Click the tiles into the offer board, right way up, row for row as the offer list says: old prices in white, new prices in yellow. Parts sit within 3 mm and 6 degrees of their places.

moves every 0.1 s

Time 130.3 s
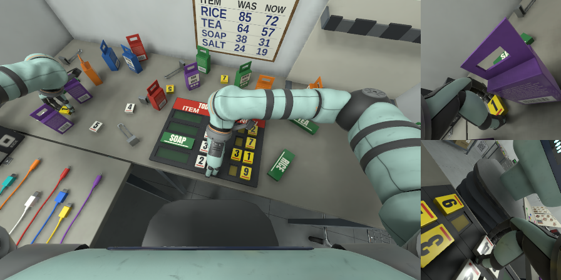C564 R498619288486599504479501402032t514514605i518559605m504558605e578570303 L359622343498599487599500484036t513486604i518438605m503438606e375550275 E500554

Lt501483497i500509498m500505498
Lt501477495i500513497m500507498
Rt500519496i500489497m500493498
R501499499t500506499i500496499m500498499 Lt502478495i499514497m500509498
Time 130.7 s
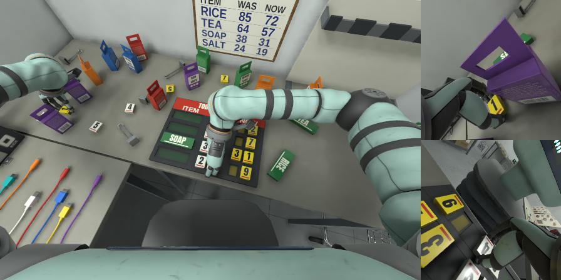C564 R498619288486599504479501402032t514514605i518559605m504558605e578570303 L359622343498599487599500484033t513484604i518439605m503438605e375550275 E500554

Rt500499500i500501500m500501500
R501498499t500499500i500502500m500501500 Lt502478494
R501497499t500499500i500502500m500502500
R501497499t500499500i500502500m500503500
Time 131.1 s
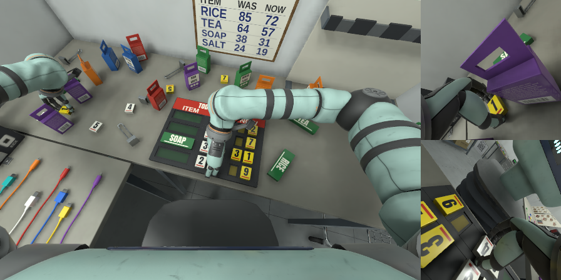C564 R498619288486599504479501402037t513511605i518561605m504560605e578570303 L359622343498599487599500484033t513484604i517439605m503439606e375550275 E500554

R501496499t500496500i500506500m500507500
R501492499t500498500
R500489497t499500500
R498491487497499501500t499502500
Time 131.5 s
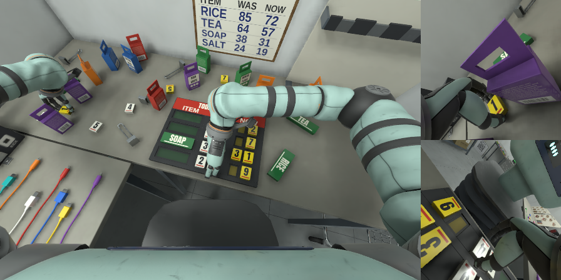C564 R498616288486599504479501402045t513509605i518566605m504567606e578568303 L359622343498599487599500484032t513484604i517439605m503439606e375550275 E500554

R497496479494499502500
R499503484495499501500t500502500
R500508494
R501510499
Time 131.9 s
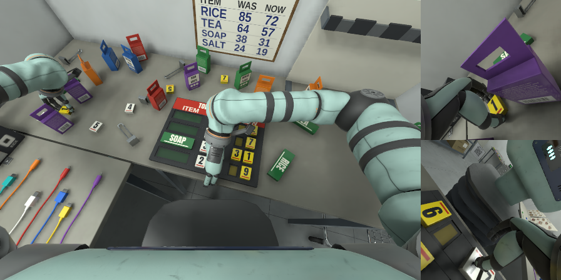C564 R497616282485599498480495402044t513510604i518566605m504567606e577571303 L359622343498599487599500484032t513484604i517439605m503439606e375550275 E500554

R501512499
R501512500
Rt501503500
Rt502503501
